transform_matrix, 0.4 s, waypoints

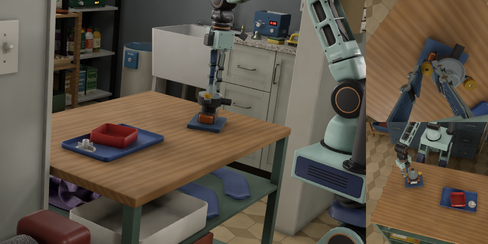R 558 -30 1017, 0 0 -100, -92 38 0, 24. Base. Camera -704 1561 1469, 63 -72 -28, -73 -67 10
matrix: -0.384 -0.923 0.003 0.558 -0.923 0.384 0.001 -0.030 -0.002 -0.003 -1.000 1.017; gripper: 0.024
base: 0.000 0.000 0.000

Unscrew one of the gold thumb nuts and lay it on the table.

matrix: 0.436 -0.900 -0.002 0.558 -0.900 -0.436 -0.005 -0.030 0.004 0.004 -1.000 1.017; gripper: 0.014
